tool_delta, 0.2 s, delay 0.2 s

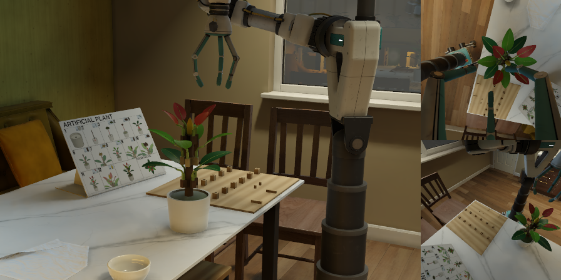R 19 236 1830, -3 100 -2, -75 -1 66, 79, tips 0 -46 199, 39 23 200, -40 23 199. Base. Camera 698, 0 22 98, 100 -1 0

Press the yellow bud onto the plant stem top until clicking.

R493491495501499500501t500500500i500500500m500500500 B500500500
